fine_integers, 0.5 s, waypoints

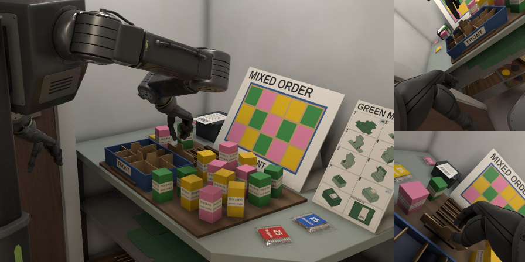R 544 -107 99, 0 0 -100, 91 -42 0, 14, tips 13 26 104, 19 52 105, 5 53 105, -8 34 55, -18 33 50. L 240 156 53, -8 0 -100, -98 21 8, 81, tips 13 10 103, 18 -89 104, 3 -90 105, -11 -90 102, -24 -88 86. Base. Camera -823 -977 678, 81 48 -33, 51 -86 0
54364,-10746,9925,-26432,-16887,-11,1426,1275,2580,10423,1945,5249,10514,534,5282,10522,-799,3428,5510,-1787,3258,5009,24005,15635,5325,19396,-23935,-807,8060,1268,1034,10331,1773,-8905,10425,334,-8954,10524,-1053,-9012,10209,-2363,-8788,8573,0,0,0

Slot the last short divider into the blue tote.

54755,-10711,7263,-26589,-16792,24,1434,1290,2585,10424,1942,5317,10515,533,5284,10524,-804,3434,5465,-1770,3261,5016,24006,15622,5333,19396,-23938,-791,8060,1264,1033,10331,1774,-8900,10427,333,-8950,10526,-1055,-9013,10209,-2364,-8786,8575,-7,-1,-1
